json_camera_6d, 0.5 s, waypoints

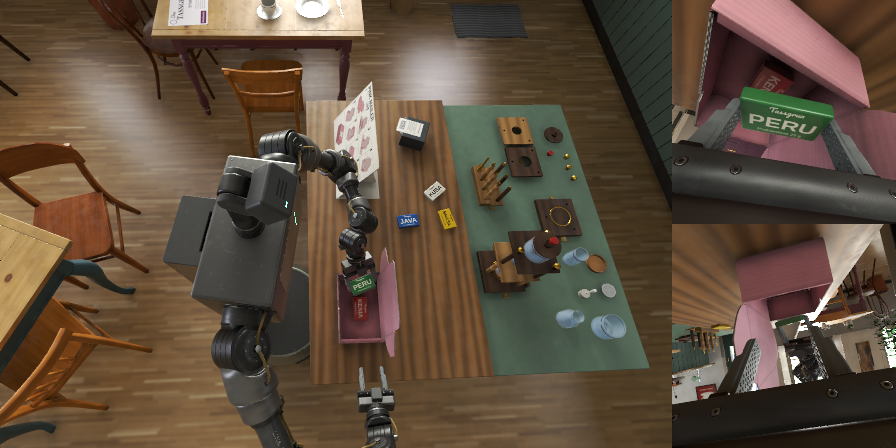R 116 484 1207, -6 -61 79, -100 3 -5, 56. L 96 220 1380, 18 79 59, 92 -35 18, 89. Base. Camera 2249, 4 -38 -92
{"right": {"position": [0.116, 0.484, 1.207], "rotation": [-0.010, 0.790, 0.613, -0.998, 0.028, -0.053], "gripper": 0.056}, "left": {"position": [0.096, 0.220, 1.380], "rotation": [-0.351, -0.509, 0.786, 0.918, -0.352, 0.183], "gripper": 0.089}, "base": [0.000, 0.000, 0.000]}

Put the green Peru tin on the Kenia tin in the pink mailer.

{"right": {"position": [0.116, 0.484, 1.207], "rotation": [-0.010, 0.790, 0.613, -0.998, 0.028, -0.053], "gripper": 0.056}, "left": {"position": [0.098, 0.307, 1.406], "rotation": [-0.055, -0.667, 0.743, 0.998, -0.022, 0.054], "gripper": 0.079}, "base": [0.000, 0.000, 0.000]}
